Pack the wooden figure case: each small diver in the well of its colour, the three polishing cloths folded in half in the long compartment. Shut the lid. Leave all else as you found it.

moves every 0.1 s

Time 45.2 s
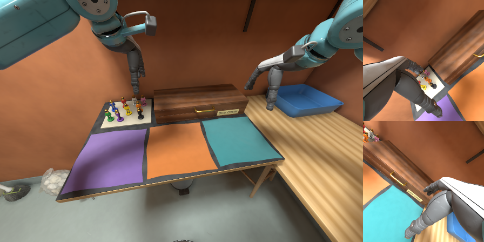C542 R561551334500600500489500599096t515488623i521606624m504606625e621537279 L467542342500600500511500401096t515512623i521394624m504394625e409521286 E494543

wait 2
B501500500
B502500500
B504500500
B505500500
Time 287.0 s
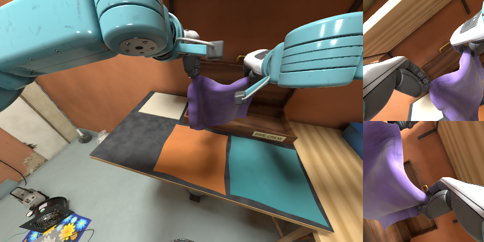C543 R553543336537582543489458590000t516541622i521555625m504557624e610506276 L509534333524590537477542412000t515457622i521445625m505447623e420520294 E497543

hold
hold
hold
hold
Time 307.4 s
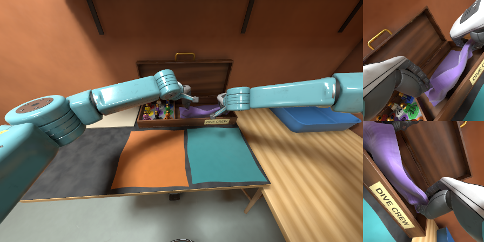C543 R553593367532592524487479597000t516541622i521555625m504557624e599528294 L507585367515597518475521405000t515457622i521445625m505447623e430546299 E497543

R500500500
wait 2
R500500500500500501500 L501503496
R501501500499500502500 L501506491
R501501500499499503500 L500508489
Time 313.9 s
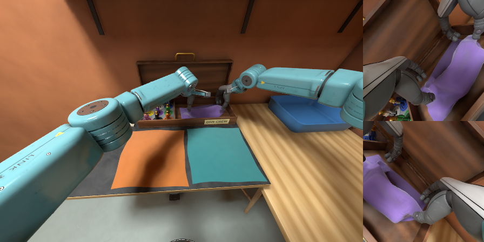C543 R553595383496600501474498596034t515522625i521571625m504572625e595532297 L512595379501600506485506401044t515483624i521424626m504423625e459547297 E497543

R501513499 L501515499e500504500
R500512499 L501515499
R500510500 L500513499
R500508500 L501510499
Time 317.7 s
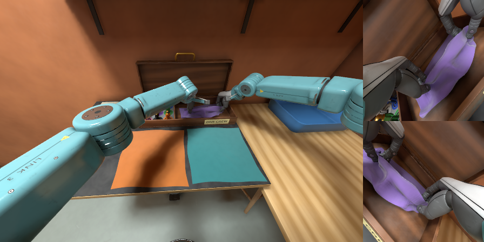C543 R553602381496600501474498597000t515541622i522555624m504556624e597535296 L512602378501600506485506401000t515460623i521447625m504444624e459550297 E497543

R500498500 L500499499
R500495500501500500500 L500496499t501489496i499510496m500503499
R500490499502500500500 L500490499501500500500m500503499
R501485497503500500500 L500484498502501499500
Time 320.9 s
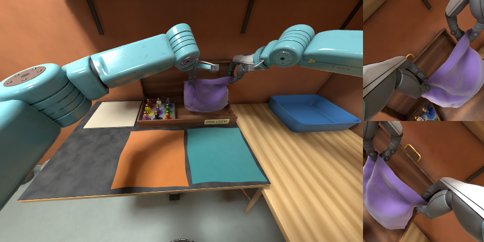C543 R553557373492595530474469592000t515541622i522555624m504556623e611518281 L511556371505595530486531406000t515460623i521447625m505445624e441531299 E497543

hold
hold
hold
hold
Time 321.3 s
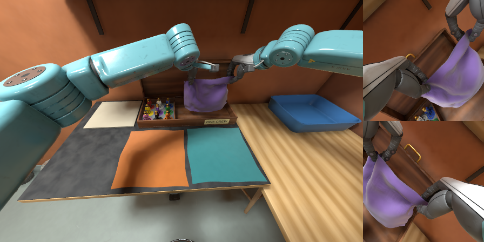C543 R553557373492595530474469592000t515541622i522555624m504556623e611518281 L511556371505595530486531406000t515460623i521447625m505445624e441531299 E497543

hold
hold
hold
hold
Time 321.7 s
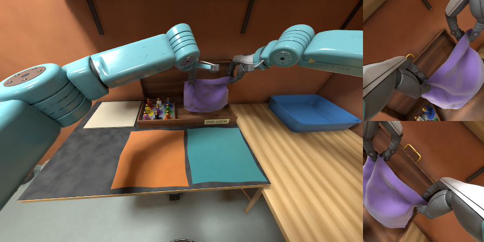C543 R553557373492595530474469592000t515541622i522555624m504556623e611518281 L511556371505595530486531406000t515460623i521447625m505445624e441531299 E497543

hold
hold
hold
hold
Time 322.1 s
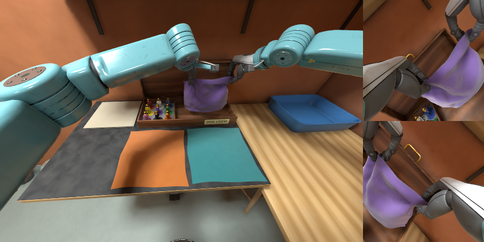C543 R553557373492595530474469592000t515541622i522555624m504556623e611518281 L511556371505595530486531406000t515460623i521447625m505445624e441531299 E497543

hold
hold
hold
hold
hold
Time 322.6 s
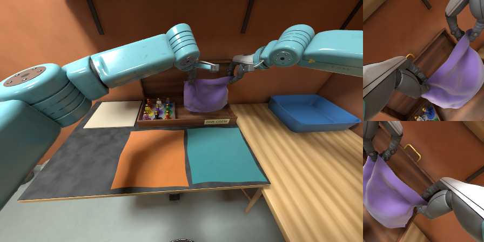C543 R553557373492595530474469592000t515541622i522555624m504556623e611518281 L511556371505595530486531406000t515460623i521447625m505445624e441531299 E497543

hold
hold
R500501498 L499501498e498496500
R499502496499501500500 L498502496
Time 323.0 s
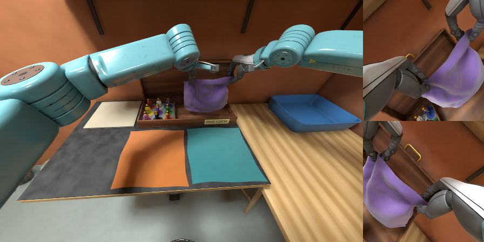C543 R553557373492595530474469592000t515541622i522555624m504556623e611518281 L511556371505595530486531406000t515460623i521447625m505445624e440530299 E497543

R497503493 L497503493499500501500
R496504491498500499500 L496504491497500501500
R496506489497500499500e501496497 L495506490
R495508489 L495508491497500500500
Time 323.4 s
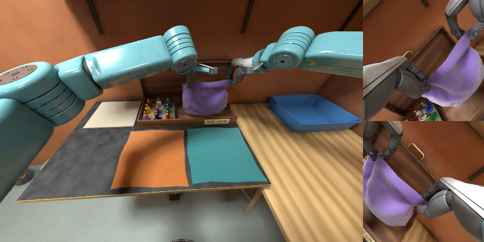C543 R552559369493596527475472593000t515541622i522555624m504556623e612517280 L509558366504596528485528405000t515460623i521447625m505445624e438530299 E497543

R495510492498500499500 L496511494
R497513495 L498512497
R498515498 L499514500499500500500
R499515501 L499514503
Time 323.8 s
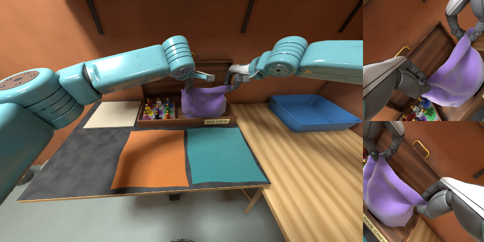C543 R550564367493597525475474593000t515541622i522555624m504556623e612518281 L508564365504597525485526404000t515460623i521447625m505445624e436533299 E497543

R499514504 L499513505
R499513506 L499512507
R499512508 L499510509501500500500
R499509510501500501500 L499507511502500500500
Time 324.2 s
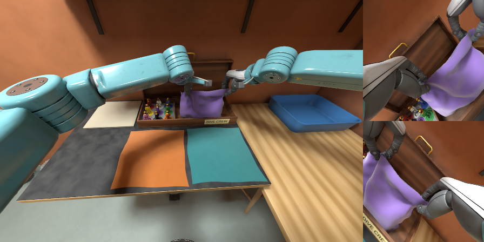C543 R550569369493597525475474593000t515541622i522555624m504556623e611520283 L508568368504597526486526405000t515460623i521447625m505445624e436536300 E497543

R499507512502500501500 L499506512503500500500
R499506513503499501500 L499506512503500500500
R499506513503500501500 L499506512503500500500
R500506513503500501500 L500506513503500499500
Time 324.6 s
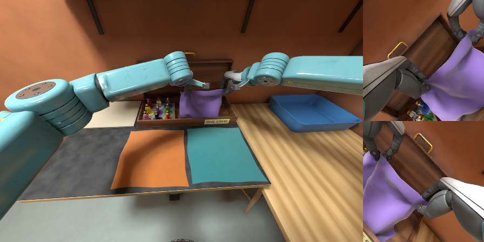C543 R550572375492595529475470592000t515541622i522555624m504556623e609523285 L507571374504595530486530406000t515460623i521447625m505445624e438538300 E497543

R500507513 L499507512
R499508513502500500500 L499508512502500500500
R499509512502500500500 L499508511502500500500
R500508511502500500500 L499508511e505502500
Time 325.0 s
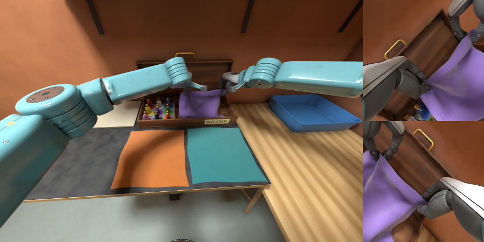C543 R549576380491595531475467591000t515541622i522555624m504556623e607525288 L507574379505594532486533407000t515460623i521447625m505445624e439540300 E497543

R500508511 L500508510501500500500
R499508510502500501500 L500507509502500500500
R499507507 L499506507
R500504505 L500505505
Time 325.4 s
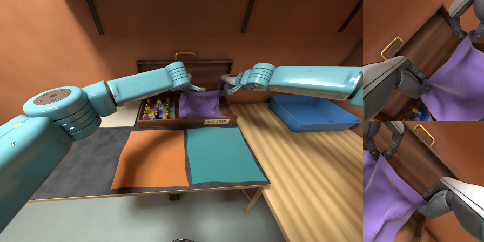C543 R549579384491594533475465591000t515541622i522555624m504556623e605528290 L507577383505594534486534407000t515460623i521447625m505445624e441542300 E497543

hold
R500501501
hold
hold
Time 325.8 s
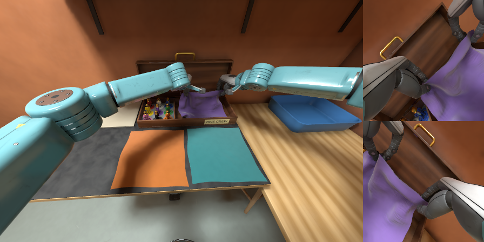C543 R549579385490594533475465590000t515541622i522555624m504556623e604528291 L507577383505594534486534407000t515460623i521447625m505445624e442542300 E497543

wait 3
R500501501 L500501502
R500502503 L500503504
R500505506501500500500 L500505505501500499500
R500506508 L500507507
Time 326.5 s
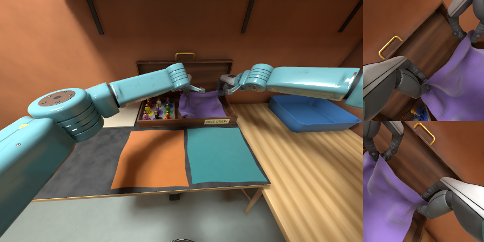C543 R549580386490594534475465590000t515541622i522555624m504556623e603529291 L507578384505594534486535407000t515460623i521447625m505445624e443543300 E497543

R500507509501500500500 L499509508501500500500
R500508510501500500500 L500510508502500500500
R500509509502500500500 L500510508
R500509509 L501510508
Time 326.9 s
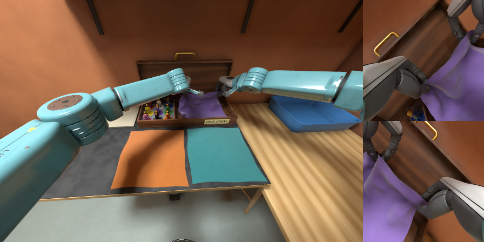C543 R549583390491593535475463590000t515541622i522555624m504556623e601531293 L507582388506593536486537408000t515460623i521447625m505445624e445546300 E497543

R500510509501500501500 L500510508501500500500
R500510509501500501500 L500510508
R500510508 L500510508501500500500
R501510508501500500500 L500510507502500500500
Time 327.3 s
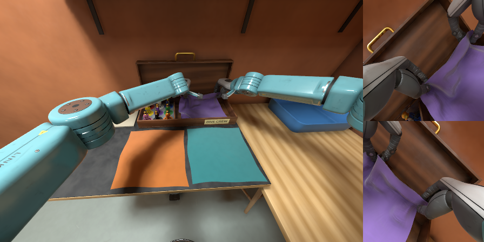C543 R549587394490593536476462589000t515541622i522555624m504556623e599535295 L507586391506593537486538408000t515460623i521447625m505445624e448548299 E497543

R500510507501500500500 L500510506
R500509506501500500500 L500510506
R500507505 L500507505
R500505503 L500504503
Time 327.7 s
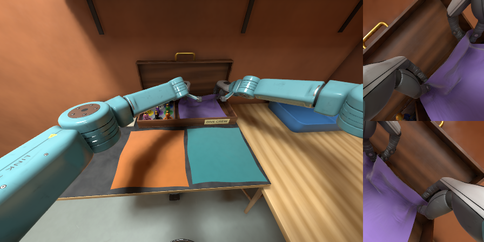C543 R549591396490592537476461589000t515541622i522555624m504556623e596537297 L507590394506592539486539409000t515460623i521447625m505445624e451550299 E497543

L500502502
hold
R500500500
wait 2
R500500499 L500500498
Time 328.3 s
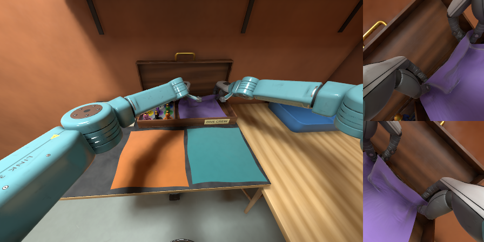C543 R549592397490592538476461589000t515541622i522555624m504556623e596538297 L507591394506592539486539409000t515460623i521447625m505445624e452550298 E497543

R501501497 L500501496
R501501494 L500502494
R501502492 L501502492499500500500
R501502491499500500500 L501503491
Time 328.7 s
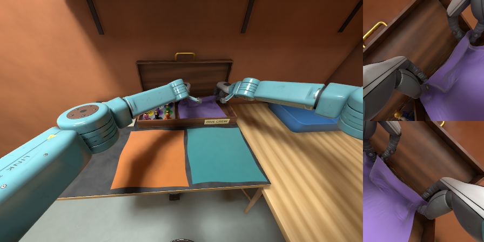C543 R549592394490592538476461589000t515541622i522555624m504556623e598538296 L507591392506592538486539409000t515460623i521447625m505445624e450551299 E497543

R501503491 L500504491499500500500
R501503491499500500500e505497497 L500504491e492498501
R501505491499500500500 L501504491498500500500
R501505491498500499500 L501504491
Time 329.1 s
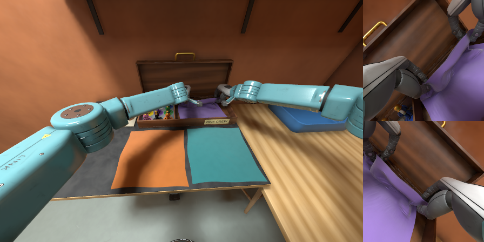C543 R550594391490593536475462589000t515541622i522555624m504556623e601538294 L507593388506593537486537408000t515460623i521447625m505445624e446551299 E497543

R501506491 L501506491498500500500
R501505492498500500500 L501507492498500501500
R501506492498500500500 L501507492498500501500
R501506492498500499500 L501507492498500500500
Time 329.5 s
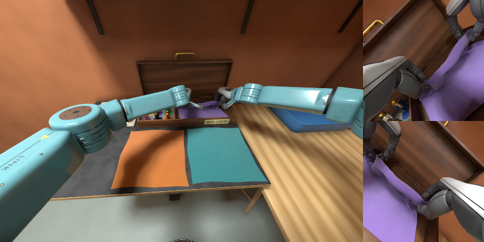C543 R550596387490594534475465590000t515541622i522555624m504556623e603538293 L508596384505594534486535407000t515460623i521447625m505445624e445552299 E497543

R500507492498500499500 L500507493498500500500
R500507494498500499500 L501506494498500500500
R500507495498500500500 L501506494498500500500
R500506496498500500500 L501506496498500500500
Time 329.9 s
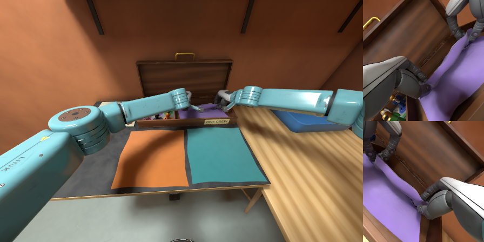C543 R550599384491595531475468591000t515541622i522555624m504556623e603539293 L508598381505595532486532406000t515460623i521447625m505445624e444553299 E497543

R500504497 L500504497
L500502499
hold
hold
hold
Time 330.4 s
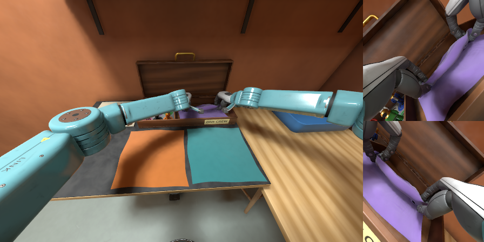C543 R550600383491595530475469592000t515541622i522555624m504556623e604539292 L508600381505595531486531406000t515460623i521447625m505445624e443554299 E497543

R500499499498500499500t501507498i499494498m501500500 L500499499498500501500t501491497i499507497m500501499
R500498498496500499500t501497500i499503500m500505501 L500498498496500501500t501501499i500497499m500494500
R500498499t500486502i499512501m500512502 L501498499t500512501i500486500m500487501
R500498500t500483502i500515501m500513502 L501499499t500516502i500483501m500486502
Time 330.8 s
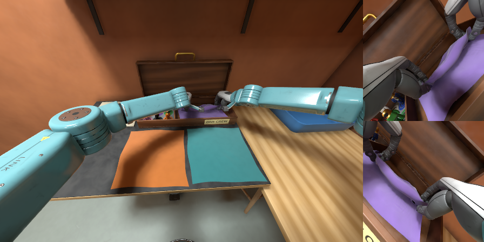C543 R550599383492596527475472593006t516538623i521558624m504561624e603537293 L508599380504596527486528405005t515462622i521444624m504440624e444553299 E497543

R500498498499500499500t500485502i500513501 L500498499499500500500t500515502i500485501m500490501
R501495496498500499500i500506500 L499495497498500500500
R501491494497500499500t500497500i500502500 L499491494497500501500t500503500i500498500
R501487493496500499500 L499487493496500501500
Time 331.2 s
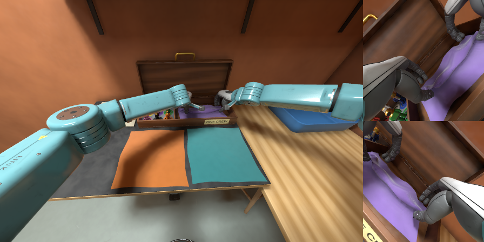C543 R551597381493597525474475593032t515524624i521570625m504570626e603535292 L508597379504597525486525404031t515476624i521430625m504430625e444552299 E497543

R502484494495500499500 L499484494495500501500
R503483495494500499500 L498483495494500501500
R503482498494500498500 L498482497493500501500
R503481501493500498500 L498482500493500501500
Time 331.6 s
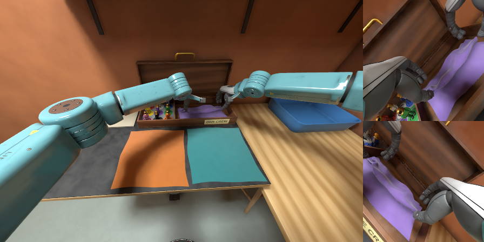C543 R552591379495598517474482595032t515524624i521570625m504570626e603529292 L507590376502599517485517403031t515476624i521430625m504430625e444547300 E497543

R502482503493500498500 L497483503493500501500
R502484504494500498500 L497485504494500501500
R502488505495500499500 L497488504495500500500
R501492504497500499500 L498492503497500500500
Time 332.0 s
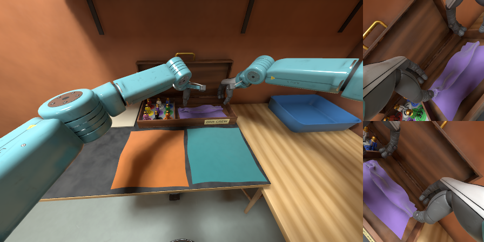C543 R553584380498600509474491596032t515524624i521570625m504570626e600525293 L506585377501600509485509402031t515476624i521430625m504430625e448543300 E497543

L499496502
hold
hold
hold
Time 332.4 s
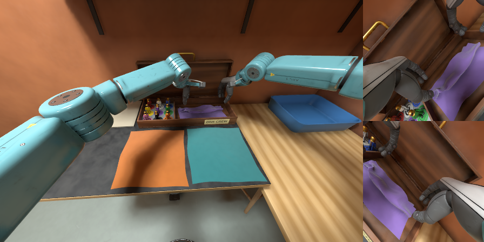C543 R553583381498600507474493596032t515524624i521570625m504570626e599525293 L506583378501600507485507401031t515476624i521430625m504430625e448542299 E497543

L497496498500501500500
L493491496501503500500e485493501
L487484493501504500500
L482479490502506500500
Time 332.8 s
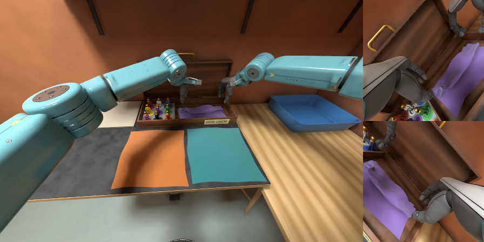C543 R553583381498600507474493596032t515524624i521570625m504570626e599525294 L502579376502600508481509402031t515476624i521430625m504430625e443540300 E497543

L476480486502507500500
L471483484502507499500
L469488482502507499500
L468492482502508499500
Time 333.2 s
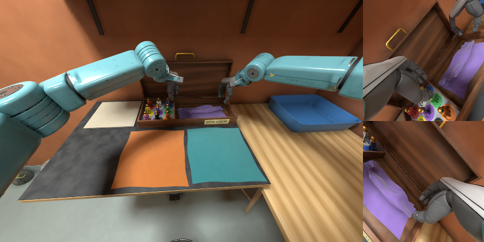C543 R553583381498600507474493596032t515524624i521570625m504570626e599525294 L490572369504599512471513405031t515476624i521430625m504430625e425539298 E497543

L467495482501508499500e457500488
L466495483501507499500
L466496482501506500500
L467497482501506500500
